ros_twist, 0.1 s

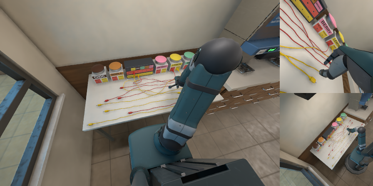R 460 -277 94, -1 -30 -96, 96 -26 7, 11, tips 15 28 124, 15 65 125, 7 44 74. Base. Head -12 55. Camera 10 158 733, 56 -12 -82, -21 -98 0

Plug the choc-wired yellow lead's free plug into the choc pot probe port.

twist: {linear: {x: -0.071, y: -0.086, z: -0.111}, angular: {x: -0.68, y: 0.32, z: 0.51}}
gripper: {position: 0.011}
thumb: {thumb_x: 0.000, thumb_y: 0.000, thumb_z: 0.000}
index: {index_x: 0.000, index_y: 0.000, index_z: 0.000}
middle: {middle_x: 0.000, middle_y: 0.000, middle_z: 0.000}
cmd_vel: {linear: {x: 0.000, y: 0.000}, angular: {z: 0.00}}
head: {pan: 0.00, tilt: 0.00}
